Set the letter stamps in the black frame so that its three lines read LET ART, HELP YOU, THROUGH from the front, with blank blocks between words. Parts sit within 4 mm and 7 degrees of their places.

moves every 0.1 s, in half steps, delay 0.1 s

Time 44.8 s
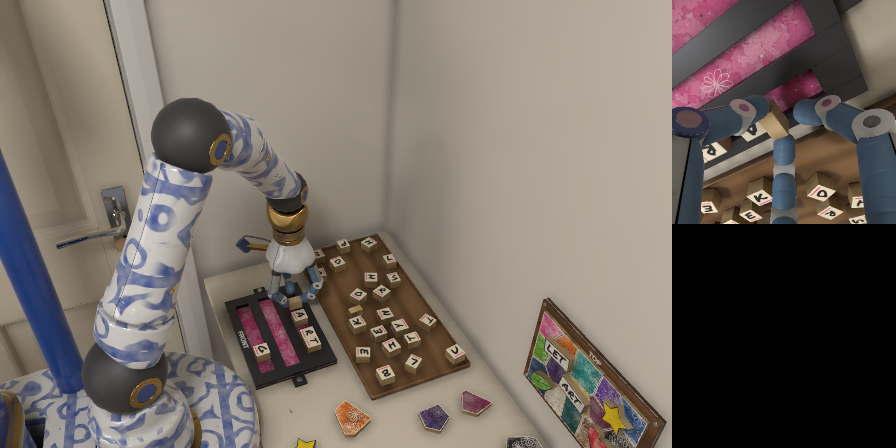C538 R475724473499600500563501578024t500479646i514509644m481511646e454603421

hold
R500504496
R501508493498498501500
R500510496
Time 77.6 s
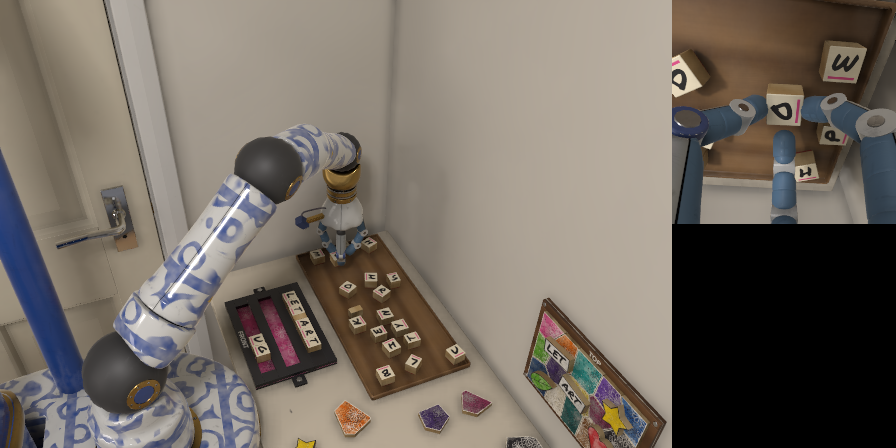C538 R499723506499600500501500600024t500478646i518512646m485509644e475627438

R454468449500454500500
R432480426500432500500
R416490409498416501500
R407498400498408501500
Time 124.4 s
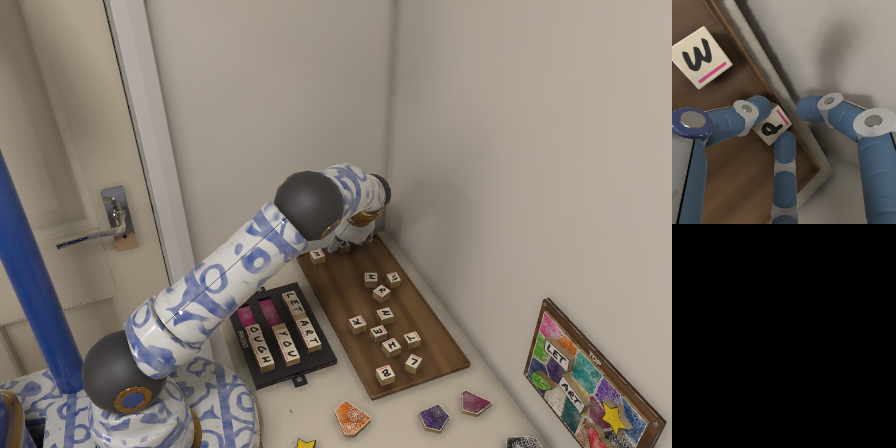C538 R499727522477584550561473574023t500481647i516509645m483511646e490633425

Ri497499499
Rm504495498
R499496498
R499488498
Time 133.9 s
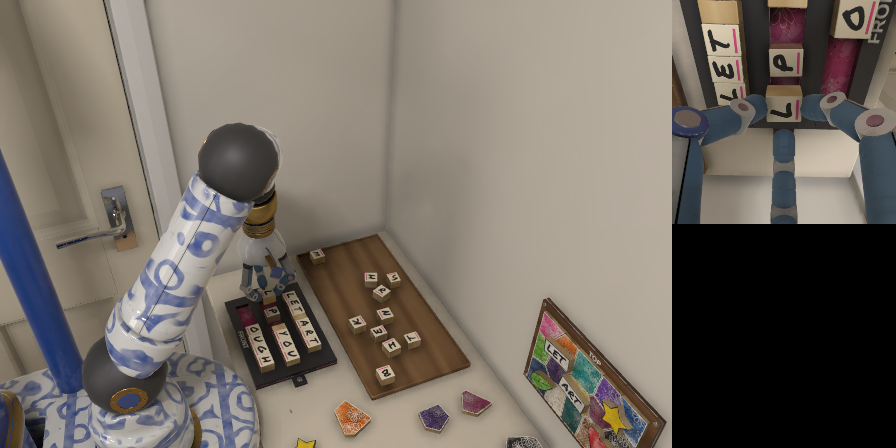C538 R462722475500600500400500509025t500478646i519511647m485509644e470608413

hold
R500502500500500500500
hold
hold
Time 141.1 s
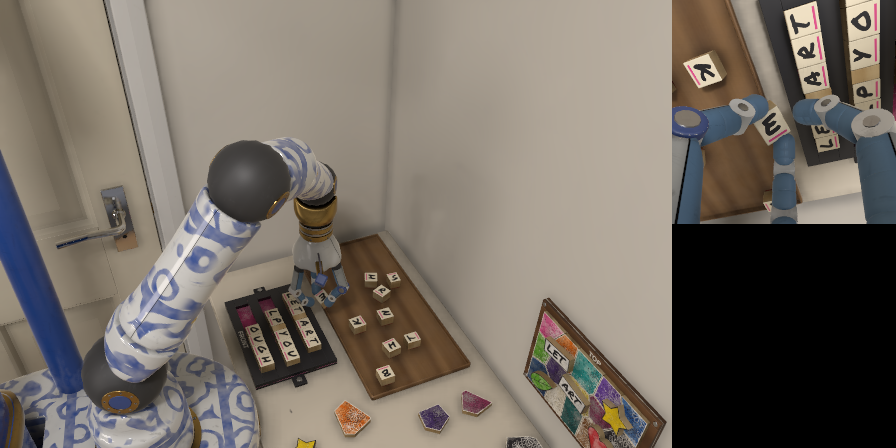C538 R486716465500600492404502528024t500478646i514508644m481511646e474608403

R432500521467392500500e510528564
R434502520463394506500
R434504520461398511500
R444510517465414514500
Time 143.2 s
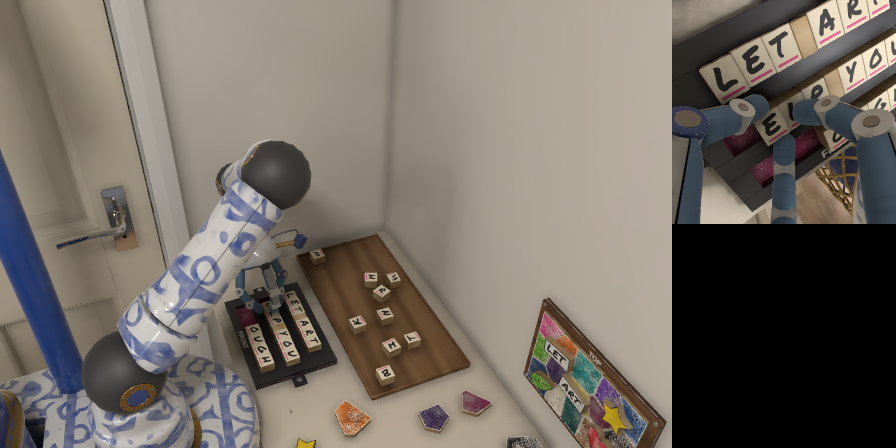C538 R465727470522590462448479418025t500478646i514508644m481512646e478625432

Rt500499500i501501500m499500500
Rt500498500i502501500m498501500
Rt500498500i502502500m498501500
Ri502501500
Ri503502501
R497496499t500499500i504502502
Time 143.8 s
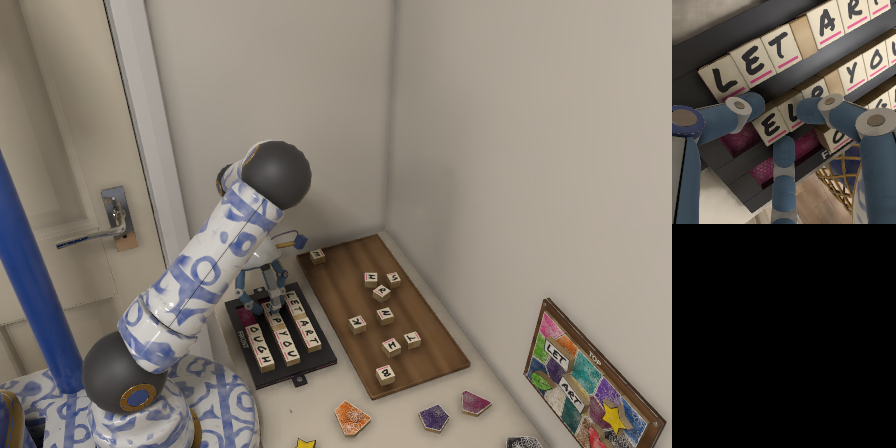C538 R465727470522590462448479418031t500475647i516510644m478513647e478625432

R497490499i505502502
R503482501502502499500i504502502
R511476504504508498500t500499500i503502501m499500500
R529478511511522495500
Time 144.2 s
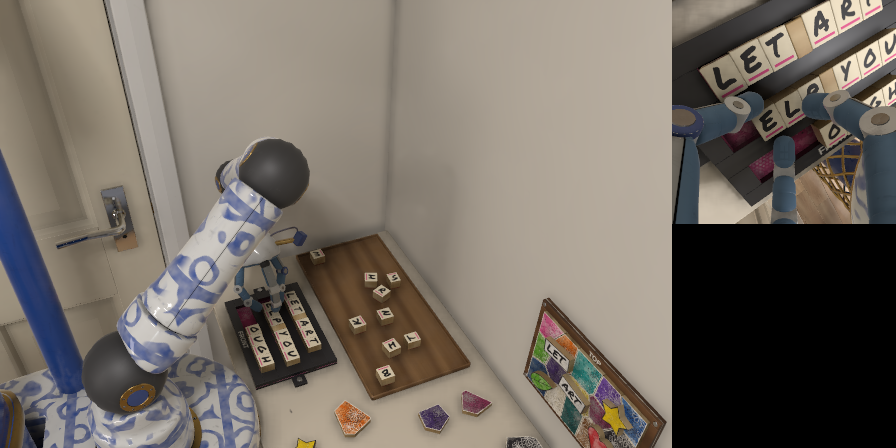C538 R465724470522590463446480418035t500474647i521512646m478513647e478623431

R550482523520540491500i502501500
R576488535528562489500
R595496542534578488500e522502472
R605498546536588488500e527510477
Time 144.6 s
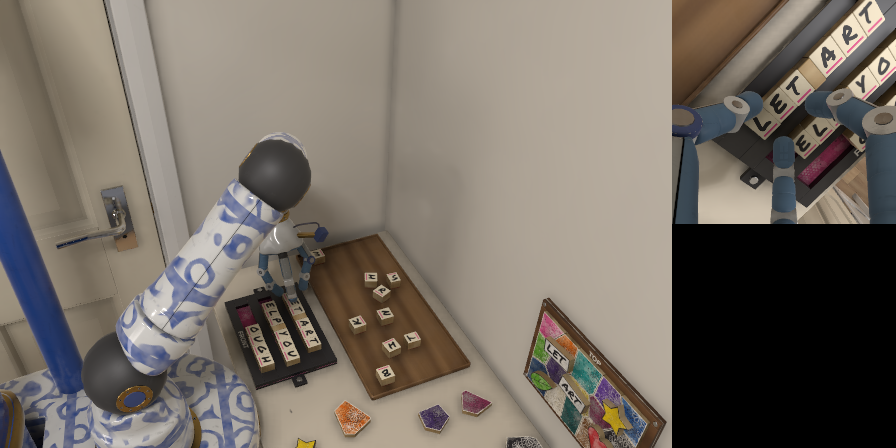C538 R477721476516594471420495441037t500474647i523513646m477513647e479621426

R606500548535590490500
R604504548533590496500
R603506547530590499500
R595510542526582503500
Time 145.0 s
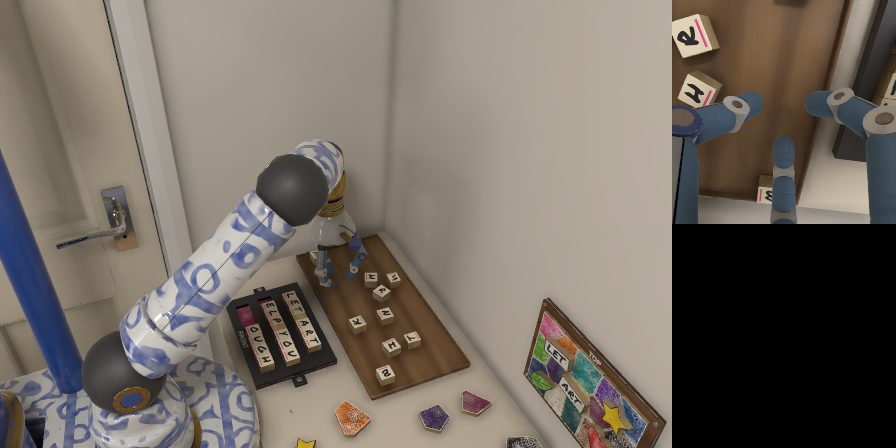C538 R499722487506599487400507504037t500473647i523513646m477513647e485624422

R579512536521570503500
R553512524514546502500
R528508513508526503500
R511504504
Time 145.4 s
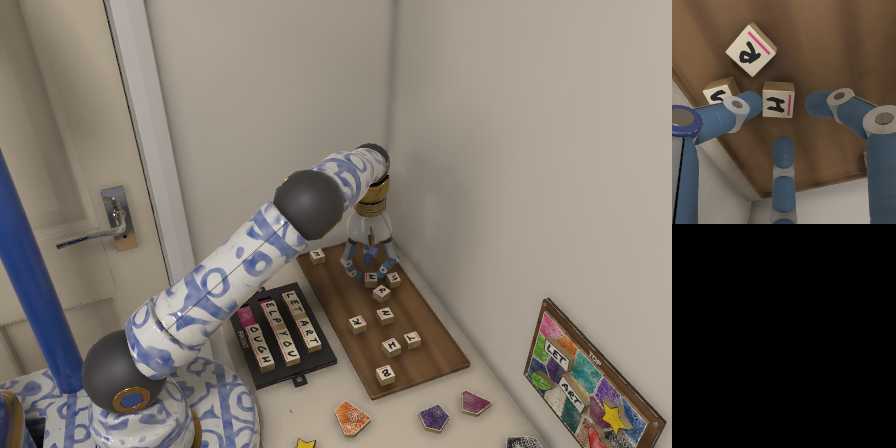C538 R514724494500600498412501547037t500473647i523513646m477513647e489631423

R503500501502502499500
hold
hold
R500506500500502500500
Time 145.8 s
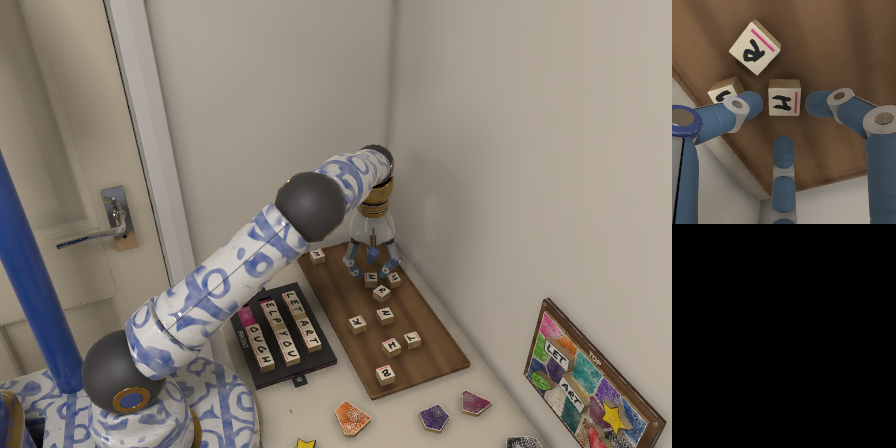C538 R514724495500600500413500550037t500473647i523513646m477513647e490632423

R499512503
R499516503
R498518501t500503500i498499500m502499500
R498514501t500505500i496498500m504498500
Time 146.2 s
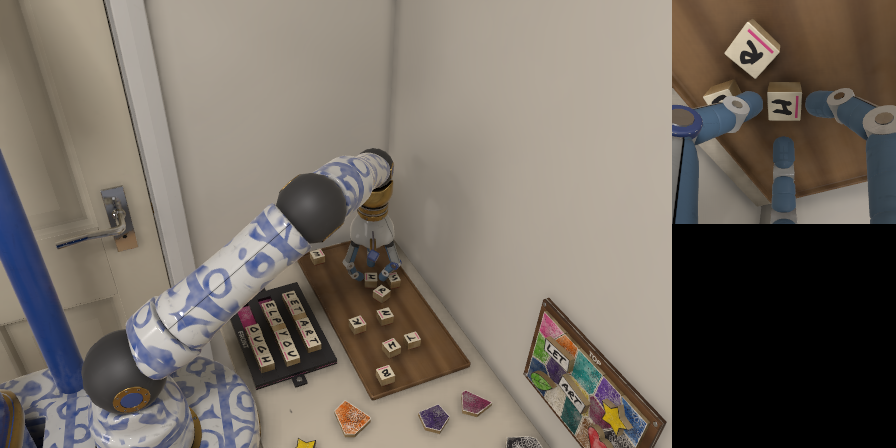C538 R515727495500600499414500551037t500474647i523513646m477513647e490633424

R498508501t500505500m504498500
R500504500t500501500i499500500m501500500
Rt500504498i495497498m505497498
Rt500504498m505497498
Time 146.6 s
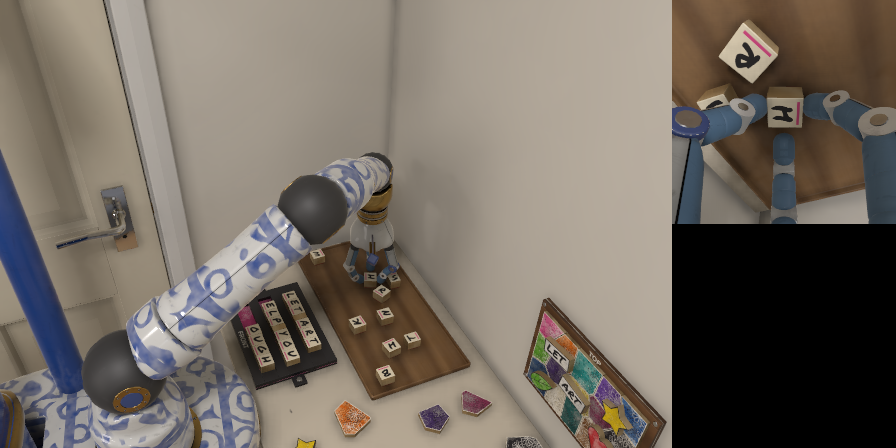C538 R514729495500600499414500551030t500478647i520512646m481511646e491634425

Rt500505498i495496498m505497498
hold
hold
R499488498i496495498
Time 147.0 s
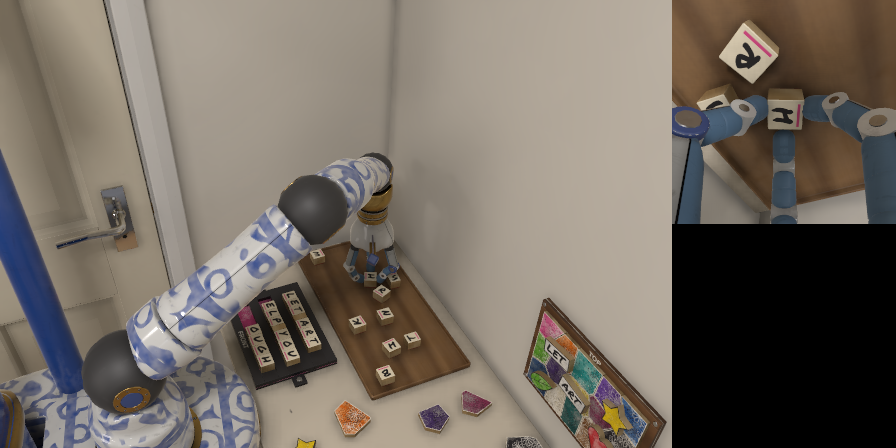C538 R514729495500600500414500551024t500479646i519512646m485509645e491634425

R499476498
R496466500
R490460498500498500500
R469460490500494500500
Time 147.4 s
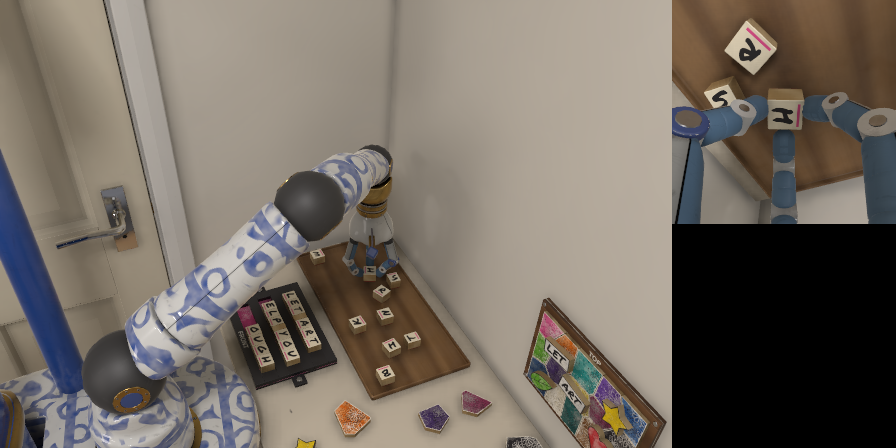C538 R514723495500600500414500551024t500479646i519512646m485508644e490632424

R443466482500488500500
R417480477501480502500e478456471
R396492471499476503500e476458472
R387498466498474501500
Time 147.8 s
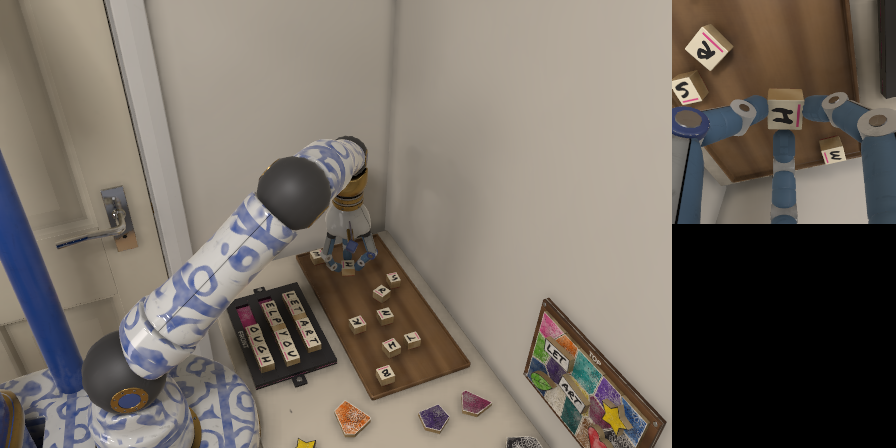C538 R500718491500600500409500541024t500479646i519512646m485508644e485623419

R384498468498472501500
R384498468499472503500
R388502468499474503500
R401510473499478503500i497494498
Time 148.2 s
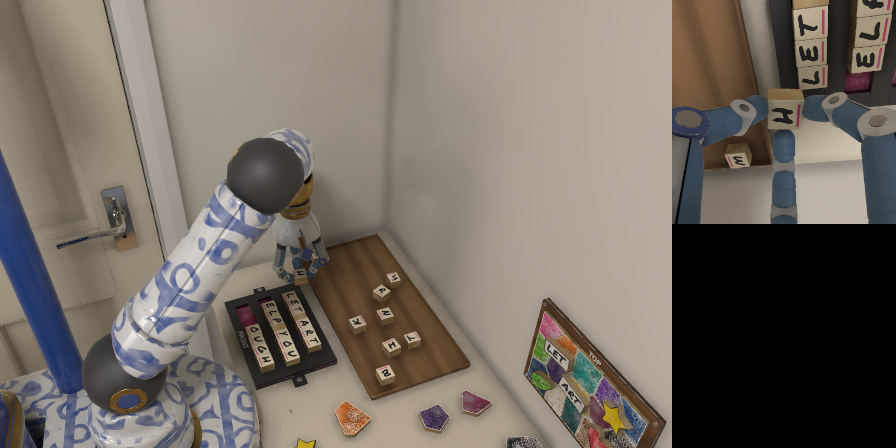C538 R475717483500600500402501522024t500479646i519512646m485508644e477613415

R422518479499482503500
R452524487499488503500
R477528493
R492524497
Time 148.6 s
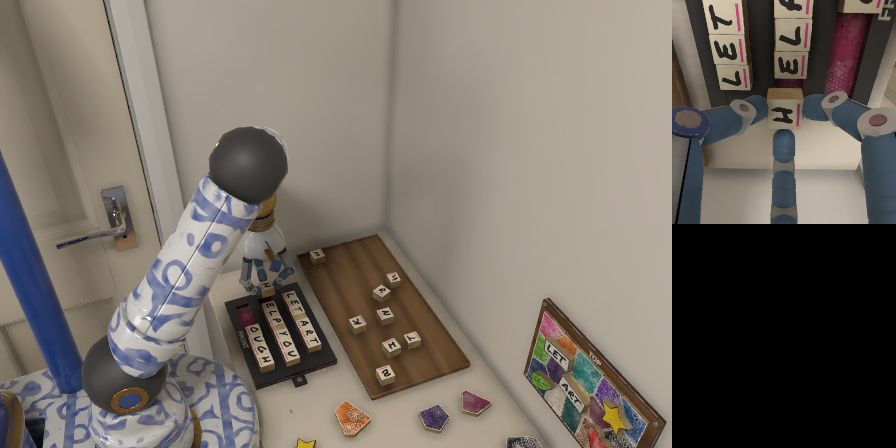C538 R461723479500600499401500510024t500479646i519512646m485508644e473611416

R497518499
hold
hold
R500500500
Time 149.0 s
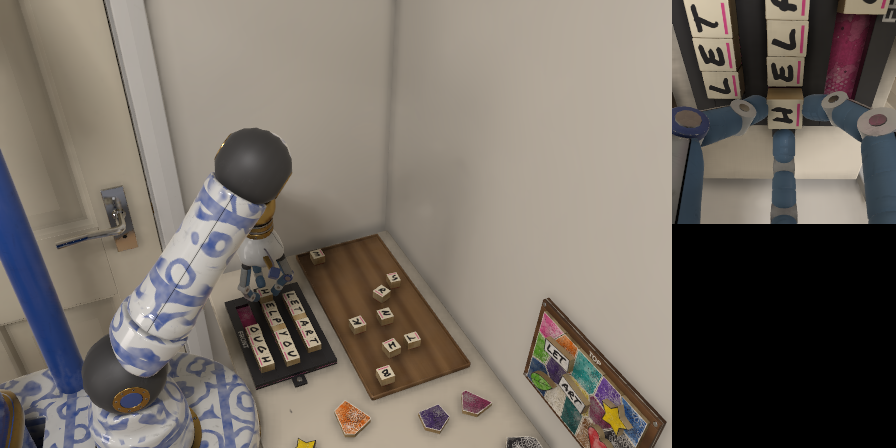C538 R460725479499600499401499510024t500479646i519512646m485508644e473612417

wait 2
R501502497500502500500
R503506496
R503510496500502500500
R501514497
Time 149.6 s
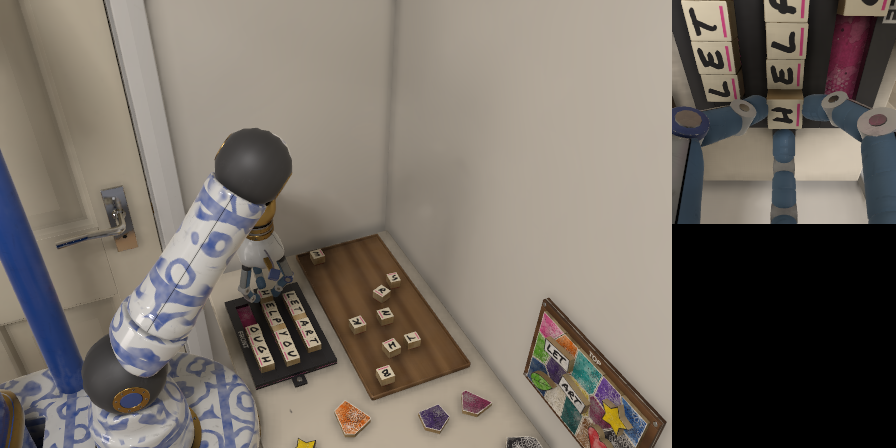C538 R461726479499600499401499511024t500479646i519512646m485508644e473612417

R500512500
R500506500t500503500i497496499
R500504500t500501500i499499500
Rt500499500i501500500
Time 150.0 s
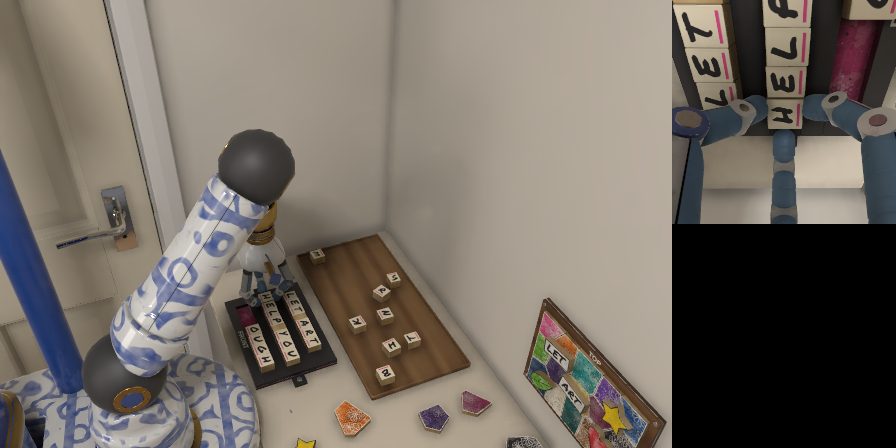C538 R461728478499600499401499512025t500479646i519512646m485508644e474613419

Ri501501499m499501500
Rt500498499i502501499m498501500
Ri502501500m497501500
Rm498501500
Rt500499501i500500501m497502501
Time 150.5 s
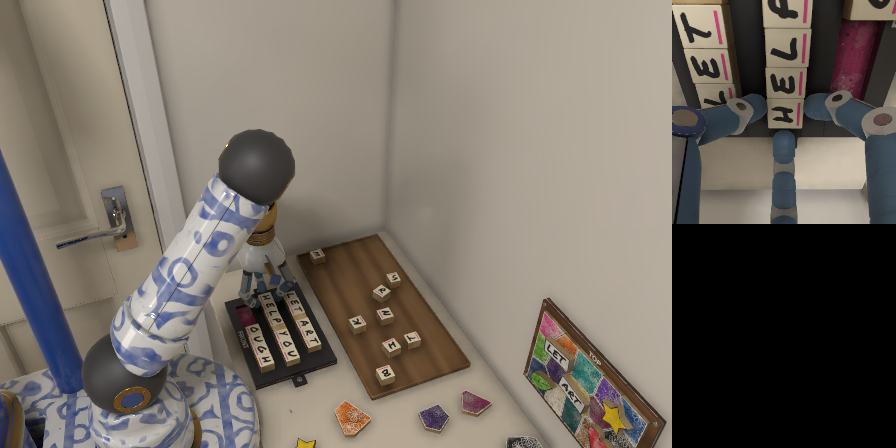C538 R461728478499600499401499512029t500477646i522513646m483509644e474613419

R497494499t500498501m496502502
R497486499i500499500m496503501
R502476499500504500500m497502501
R509472500500510500500t500498500i501500500m497502501
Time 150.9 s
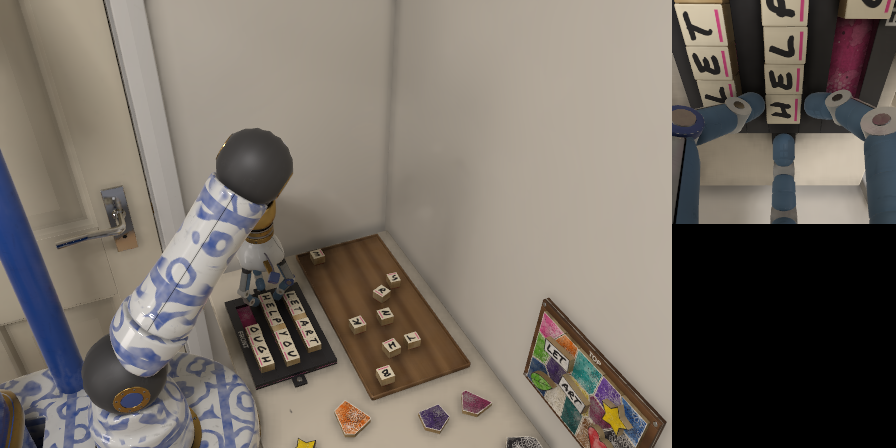C538 R461726478499600499401500512033t500475647i522513647m480512646e474612418

R532474503500526500500
R558478506500548500500t500499500
R587488508500572500500
R607496507500590500500e519514498
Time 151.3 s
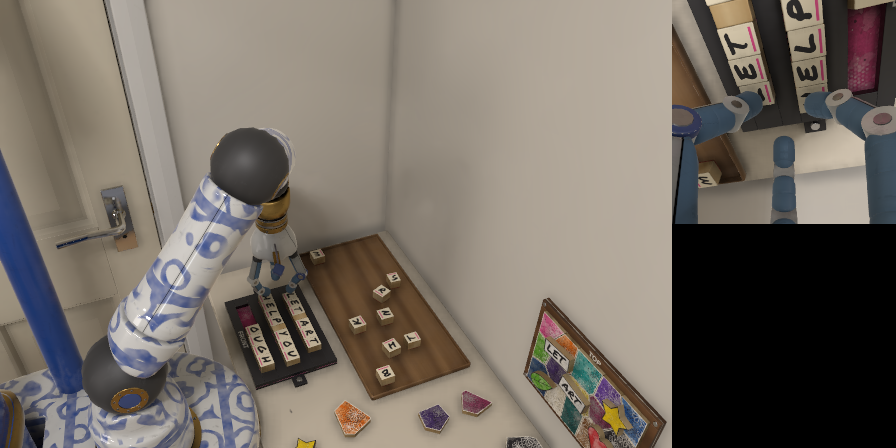C538 R470721479499600499408500538037t500473647i522513647m477513647e473610415

R617500509500598500500e524520504
R620502510499598498500e524524513
R618504511499600498500
R617506509499598498500
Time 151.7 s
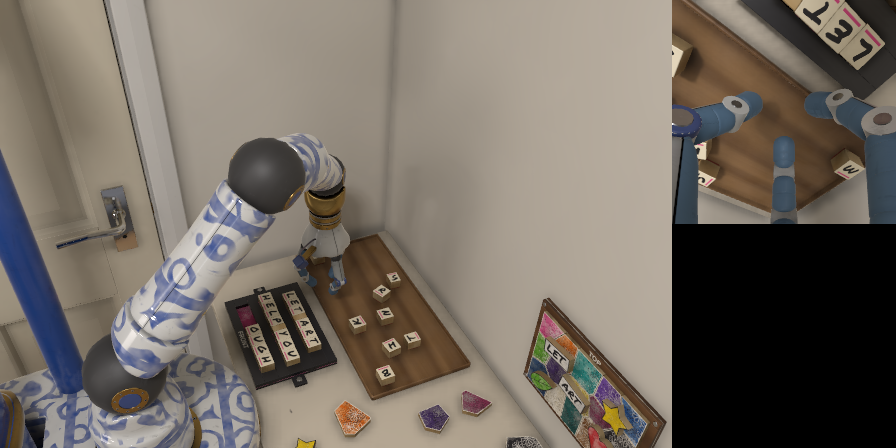C538 R495721482498600499456500590037t500473647i522513647m477513647e477614416

R605510508501588497500
R587512508500574496500
R557510504498548496500
R530508504501526497500
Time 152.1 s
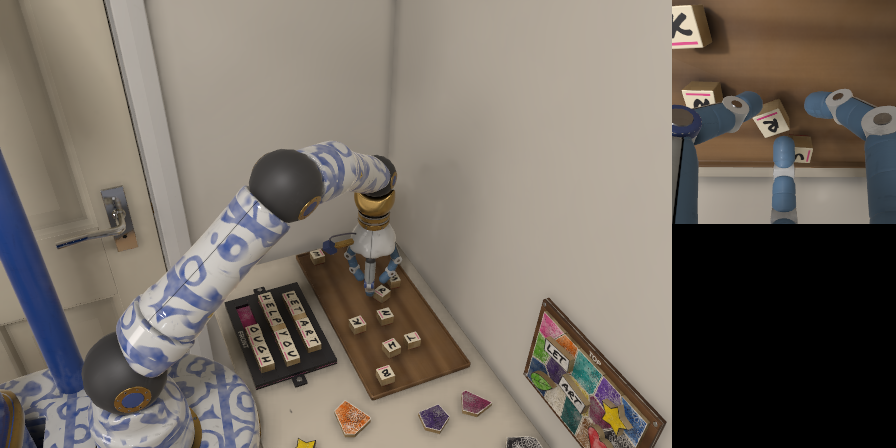C538 R516724484499600499517501599037t500473647i522513647m477513647e483621421

R512504501502512499500
hold
R500500500
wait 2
R500506500499498498500
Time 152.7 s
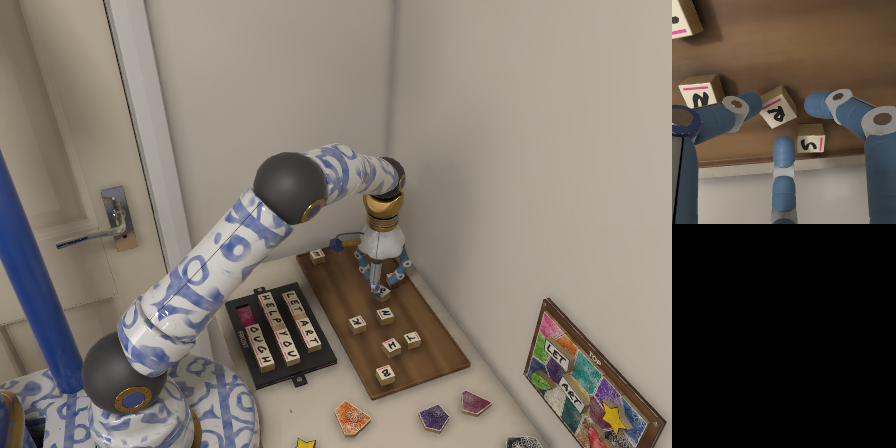C538 R518724484499600499525501597037t500473647i522513647m477513647e484623422

R498512501
R498516501
R500516500t500503500i498499500m503498500
R499512498t500505500i496497500m504497500
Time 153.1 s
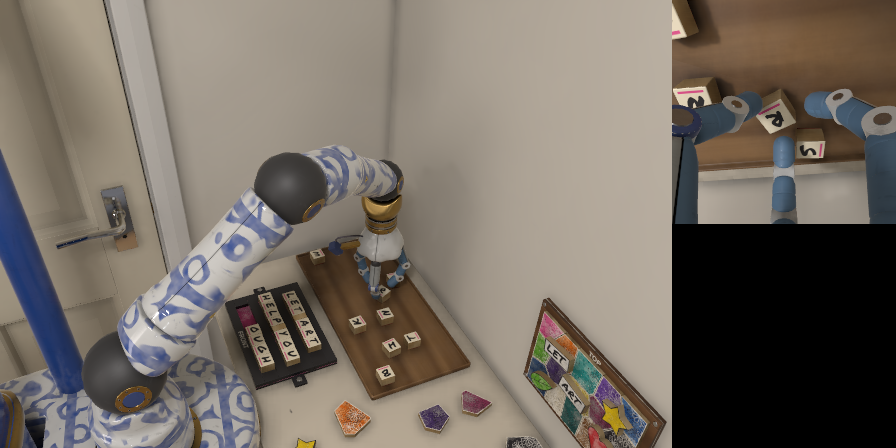C538 R518727484500600499524501597037t500473647i522513647m477513647e484624423

R500508500t500505500
Rt500504499i495497498m505497498
Rt500504498i495497498m506497497
Rt500505498i495497498m507496497
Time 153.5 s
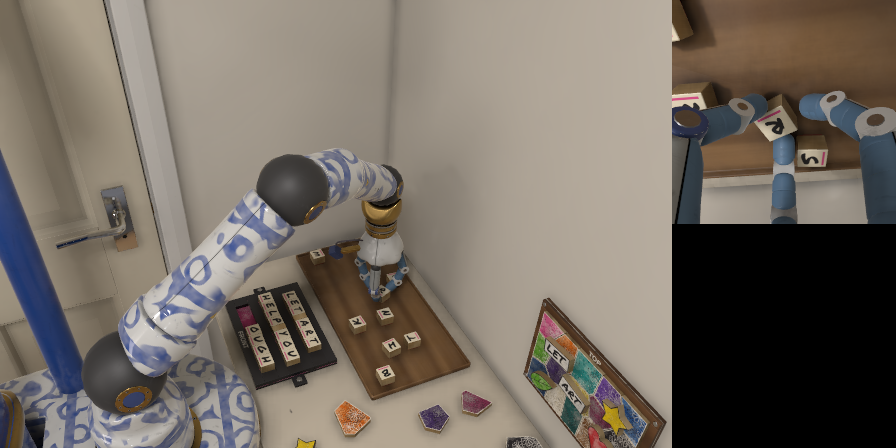C538 R518729484500600499524501597028t500477647i519510646m480511647e484625423

Rm505495498
hold
hold
R499490498
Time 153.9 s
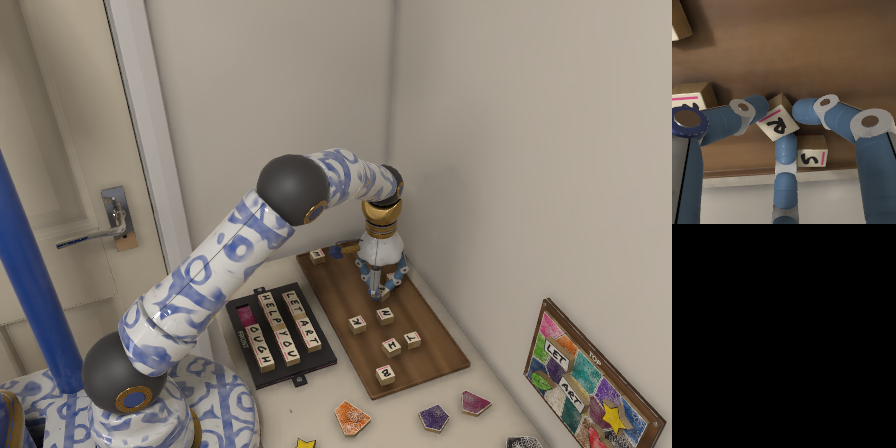C538 R518729484500600499524501597023t500478646i514508644m483512646e484625423

R499478498
R496464497m503494498
R488458497500502500500
R462460489500508500500
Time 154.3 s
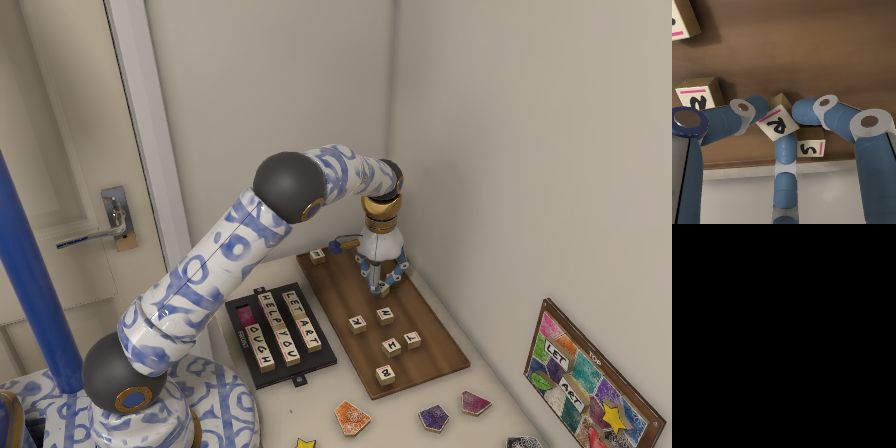C538 R518724484500600499524501597023t500478646i514508644m483512646e483623422

R433466478500514500500
R400478470501520502500
R377492463501524502500
R365498457499528503500
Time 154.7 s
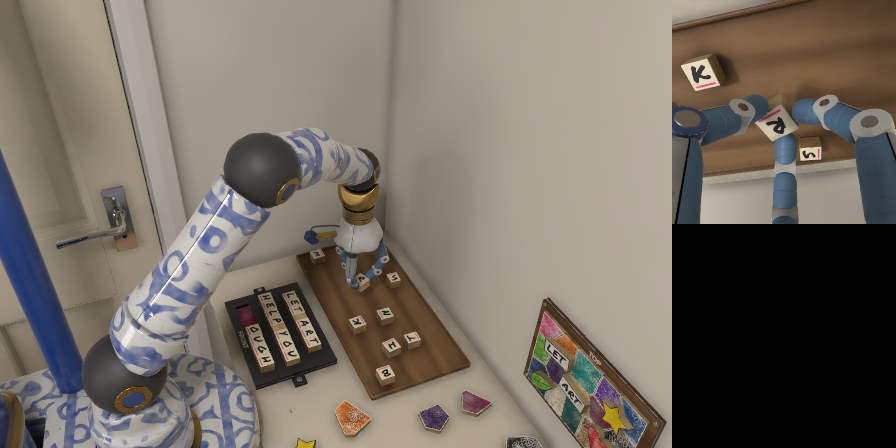C538 R504718480500600500533500594023t500478646i514508644m482512646e474612418

R361500457499530503500m503493498
R361500457499530503500
R363502458499528503500
R384508464499524503500
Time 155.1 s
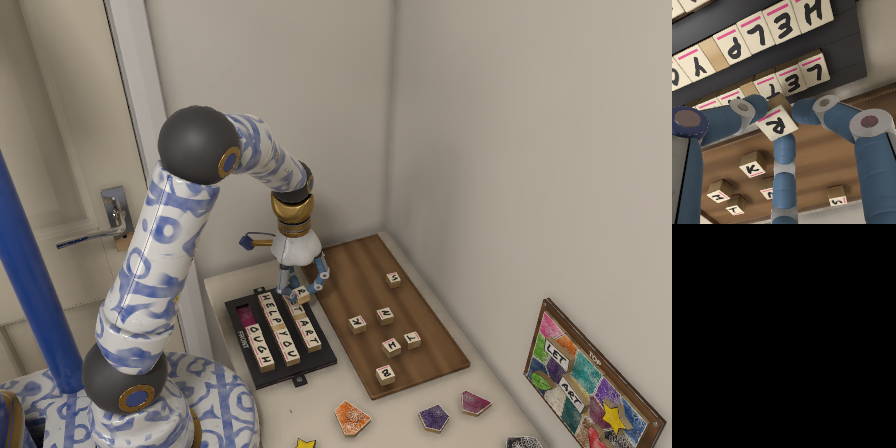C538 R475717470500600500553500585023t500478646i514508644m482511646e456601413

R410518472499518503500
R443526482499512503500
R472528491
R490524498
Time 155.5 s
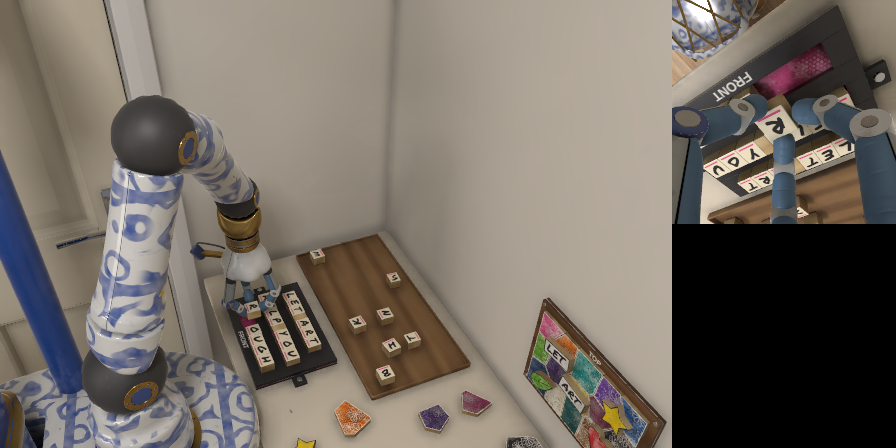C538 R455722463500600500564500577024t500478646i514508644m482511646e447597412

R497518499
R500510500
hold
R500500500
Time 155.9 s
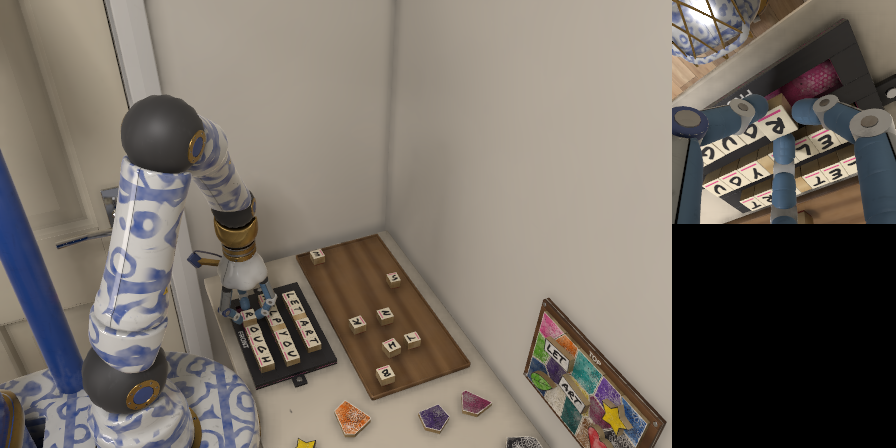C538 R454725463499600499564501577024t500478646i514508644m482511646e448598414

hold
hold
R499502498499496498500
R499504498499494498500
R499508498499494498500e511504504
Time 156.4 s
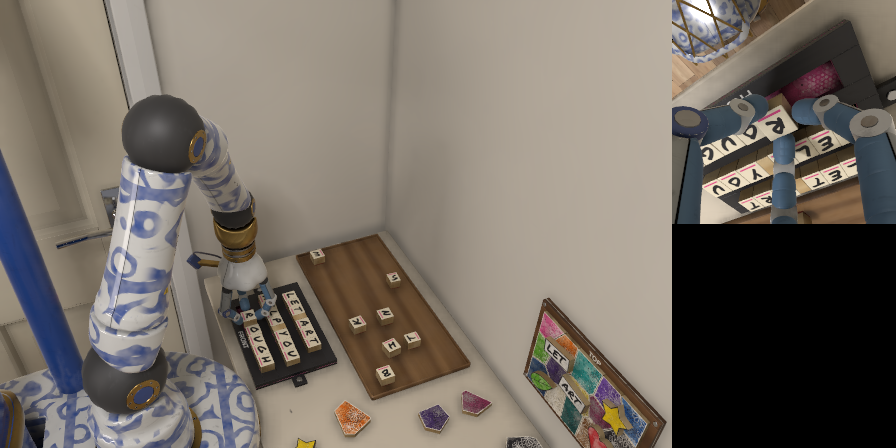C538 R454725463500600499563501578024t500478646i514508644m482511646e448598414

R501512497
R503510496500500500500
R502508495t500504499m502496499
R502504495t500501500m501499500
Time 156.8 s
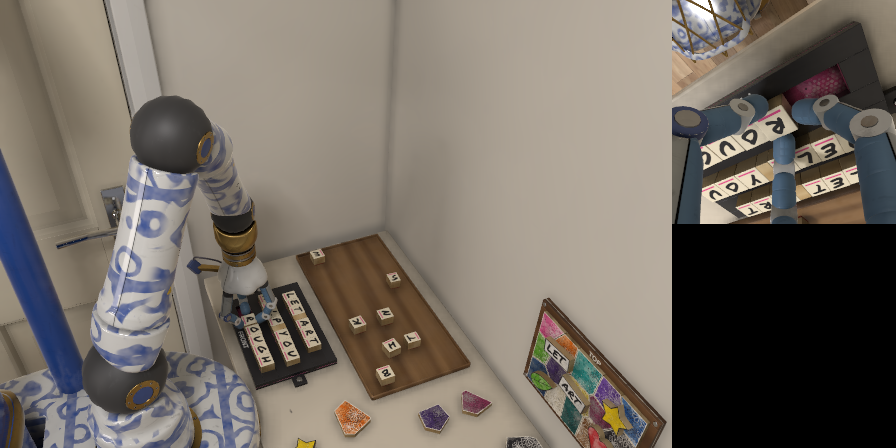C538 R454727463500600499562501579024t500478646i514508644m482511646e450599415

R503502496t500499500m499500500
Rt500499500i501501500m499500500
R501500497t500498499i502501500m498501499
Rt500498499i503502500
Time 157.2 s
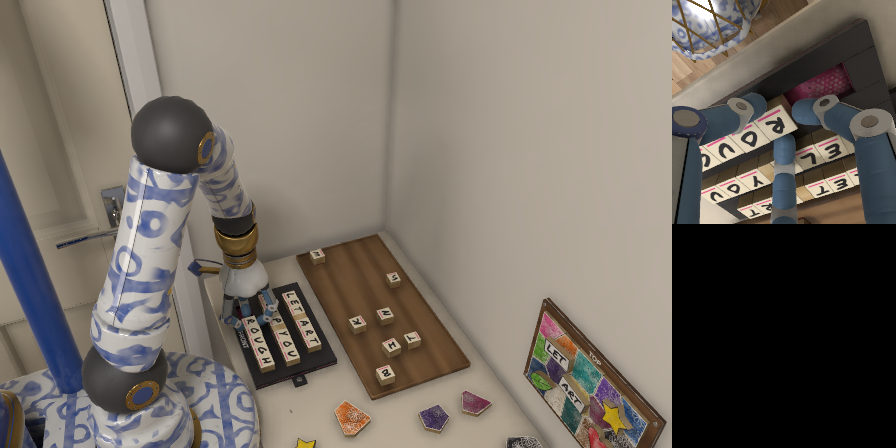C538 R455728462500600499562501579026t500476647i514508644m480512647e450599415

Rt500498500m498501500
Ri504502501
R500492500i505503501
R500484500i504503502
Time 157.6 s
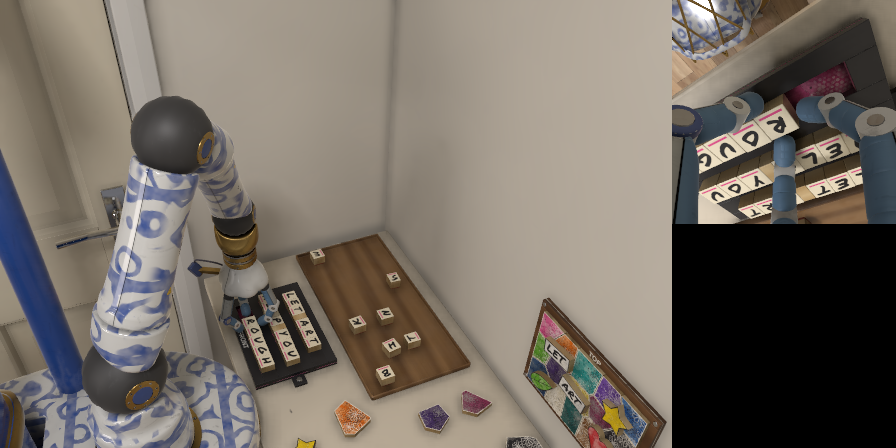C538 R455728462500600499562501579031t500474647i518510645m479513647e450599415

R502476499500504500500i503502501
R510470498499510503500t500499500i503502501m498501500
R532472492495530504500
R556478487492552506500
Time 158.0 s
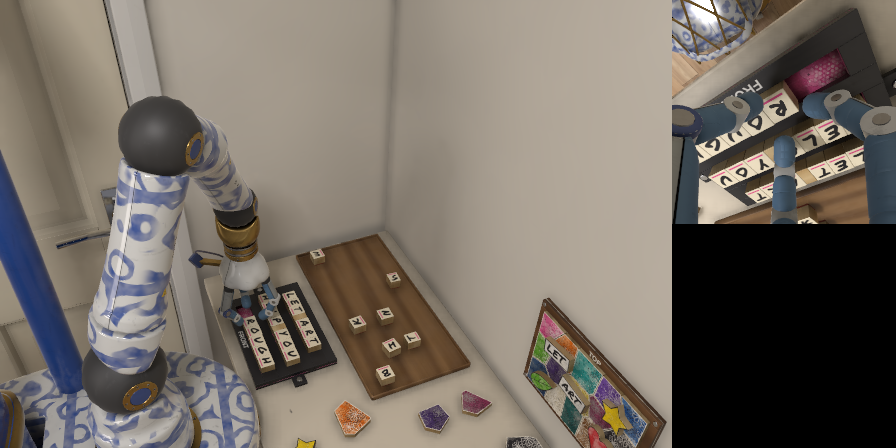C538 R458722461499600498570503572036t500473647i522513646m477514647e448597411

R581488480486578509500i502501500m499500500
R601496475482598508500
R611500473477606507500
R612500470473608504500
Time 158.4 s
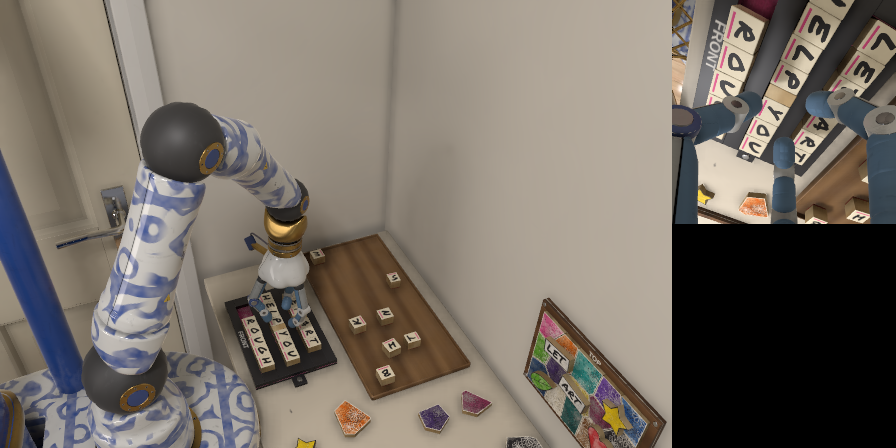C538 R474720457489599490597512521038t500473647i524514646m477514647e454599411

R612502470469608499500
R613502472465606496500
R613506472462604494500
R609508473461600492500
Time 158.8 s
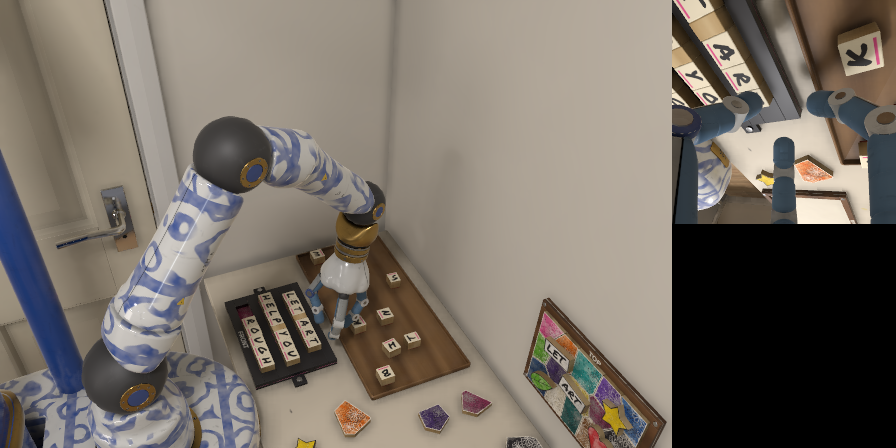C538 R498720451477595480581508442038t500473647i524514646m476514647e467608417

R596512475463590491500
R581512480464574490500
R555512485474550492500
R530508493486526493500
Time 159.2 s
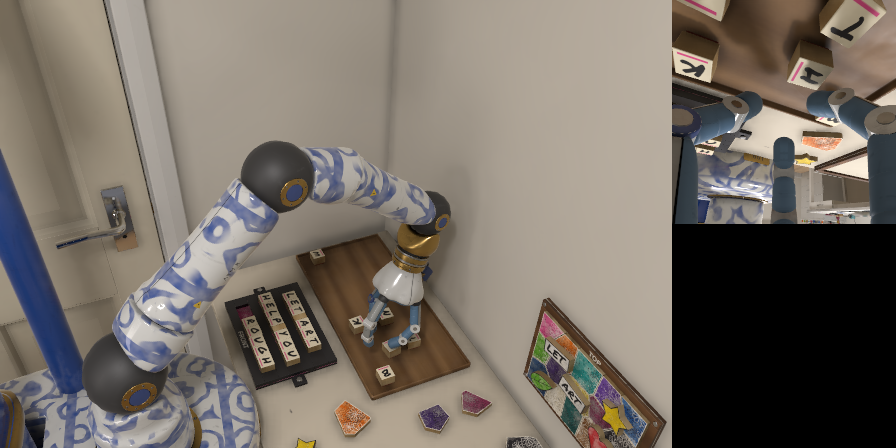C538 R518722446467590472532483407038t500473647i524514646m476514647e479621425

R512504497494510496500
hold
hold
hold
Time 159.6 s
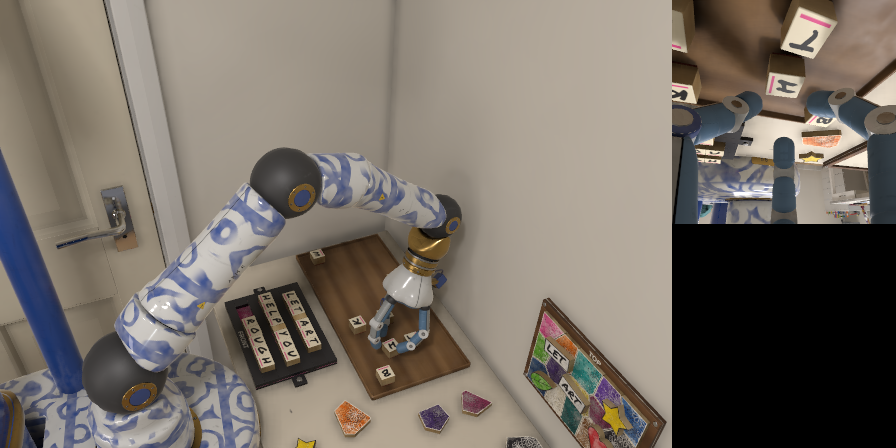C538 R520723445466590471524479405038t500473647i524514646m476514647e482625427

R498504501
R498512501
R498516501
R500516500t500503500i498499500m503498500
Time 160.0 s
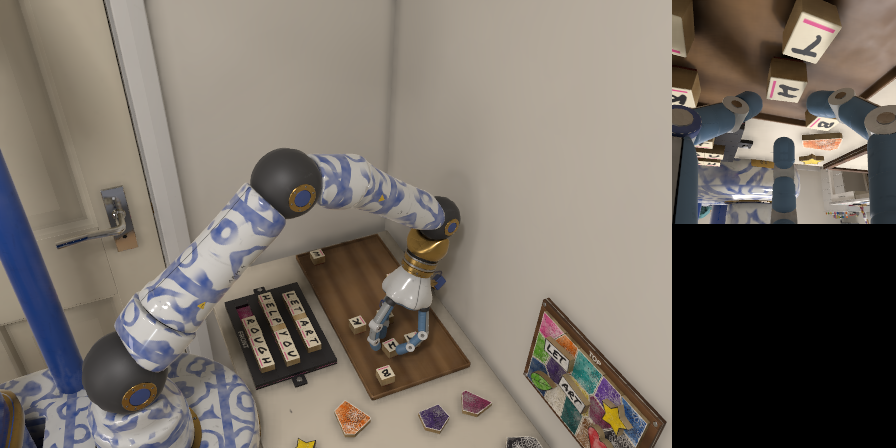C538 R520725445466590471524479405038t500473647i524514646m476514647e482625428

R499514498t500505500i496498500m505497500
R499510498t500505500
R500504500i496498500
Rt500502499i499499499m502499499
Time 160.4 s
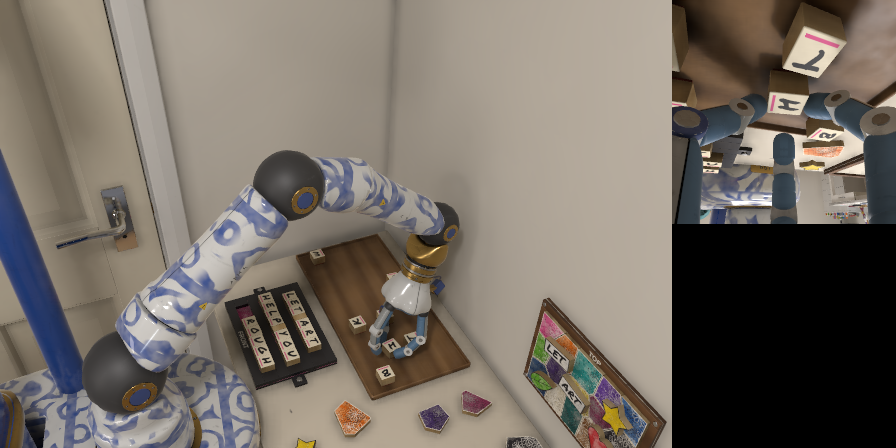C538 R520728445466590471524479405030t500478647i521513646m481511647e483627428

Rt500504498i496497498m505497498
hold
Rt500504499i495496498m504497498
hold
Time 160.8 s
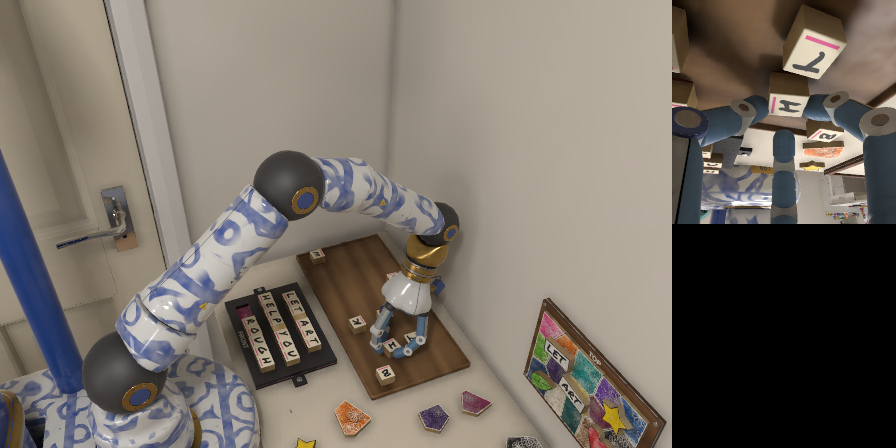C538 R520728445467590471524479405025t500479646i520513646m485509645e483627428

R500498500
R500490500m501500500
R500478500
R496466500502498499500e493482485
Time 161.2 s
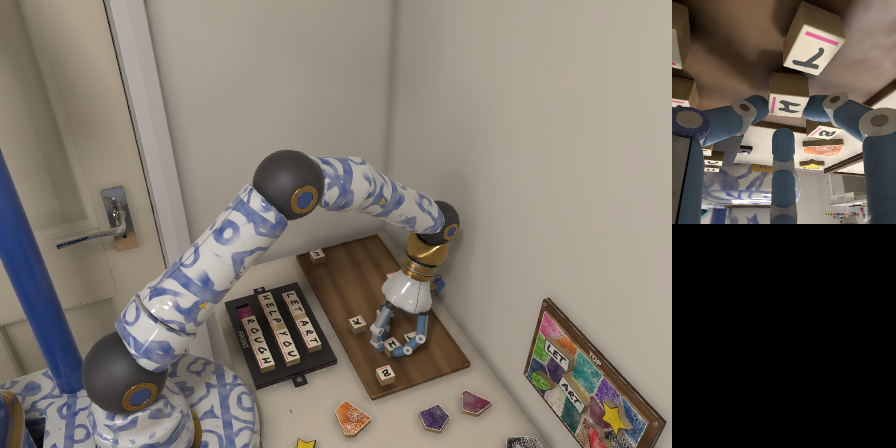C538 R520726445467590471524479405024t500479646i519513646m486508644e482626428

R490458502502494499500
R467460509504482500500
R442466518508466498500
R415478526511450495500
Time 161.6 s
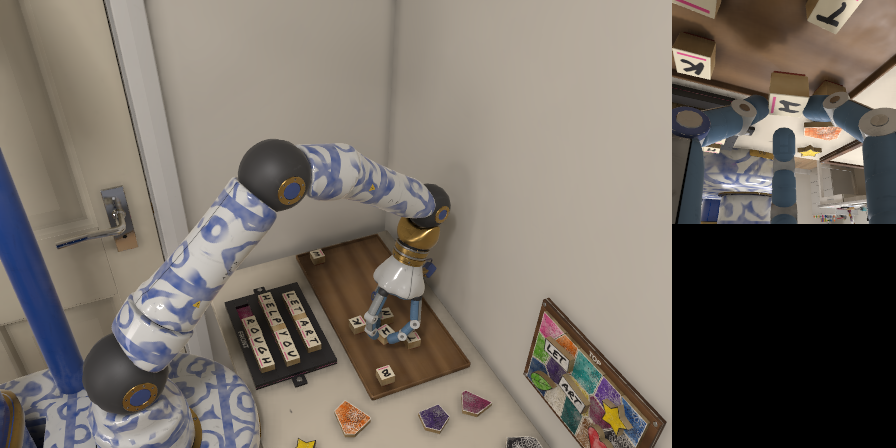C538 R515718446470591471534481408024t500479646i519513646m487508644e478620426

R395492531511438495500
R384498536508432494500i497495499
R383498537505430496500
R380498536501430497500
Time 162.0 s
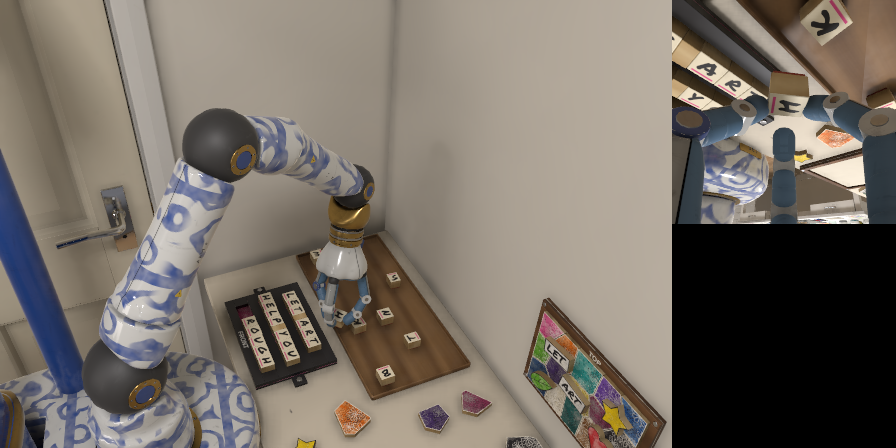C538 R493717453489594468571485431024t500479646i520512646m487508644e462608424

R380500536498430496500
R382500535494432496500
R385502534490434498500
R401510529490444498500
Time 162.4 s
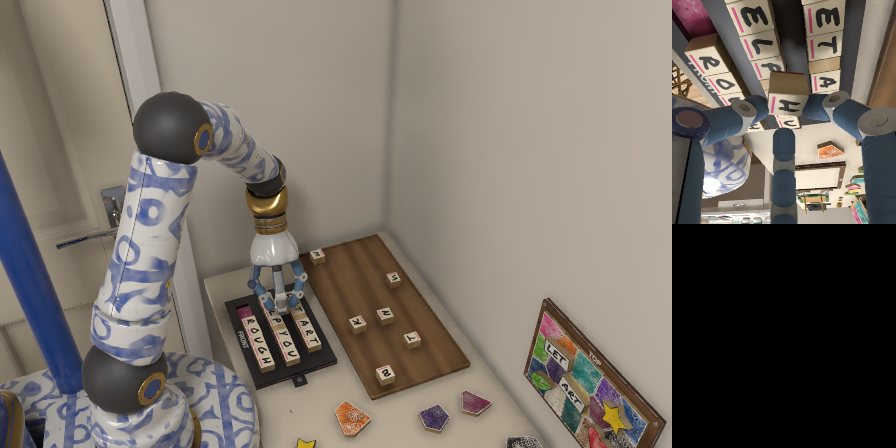C538 R468717460510593465595481477024t500479646i520512646m487508644e448603425

R422518521491456500500
R453524513494474501500
R479528507498488501500
R493526503500496500500
